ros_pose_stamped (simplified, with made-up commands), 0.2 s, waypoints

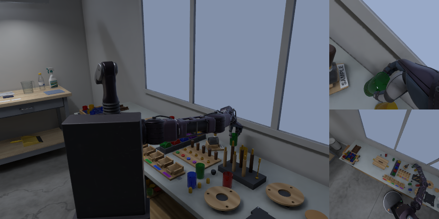R 486 -651 119, 0 0 -100, 55 -84 1, 41, tips 13 12 104, 20 66 105, 5 65 105, -8 34 48, -18 34 44. Base. Camera -824 -162 732, 95 -5 -31, -6 -100 -2
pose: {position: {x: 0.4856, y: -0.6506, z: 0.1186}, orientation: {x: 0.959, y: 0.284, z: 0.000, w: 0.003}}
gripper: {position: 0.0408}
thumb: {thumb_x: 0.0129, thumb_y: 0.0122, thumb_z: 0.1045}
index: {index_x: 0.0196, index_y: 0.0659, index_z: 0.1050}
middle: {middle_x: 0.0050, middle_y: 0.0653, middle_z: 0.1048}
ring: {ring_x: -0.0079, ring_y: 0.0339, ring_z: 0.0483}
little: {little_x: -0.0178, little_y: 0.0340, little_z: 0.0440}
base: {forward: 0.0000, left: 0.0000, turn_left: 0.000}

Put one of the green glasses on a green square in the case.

pose: {position: {x: 0.4851, y: -0.6500, z: 0.1657}, orientation: {x: 0.959, y: 0.284, z: 0.000, w: 0.002}}
gripper: {position: 0.0260}
thumb: {thumb_x: 0.0138, thumb_y: 0.0273, thumb_z: 0.1019}
index: {index_x: 0.0187, index_y: 0.0575, index_z: 0.1040}
middle: {middle_x: 0.0050, middle_y: 0.0579, middle_z: 0.1030}
ring: {ring_x: -0.0079, ring_y: 0.0342, ring_z: 0.0478}
little: {little_x: -0.0176, little_y: 0.0342, little_z: 0.0438}
base: {forward: 0.0001, left: 0.0001, turn_left: 0.000}
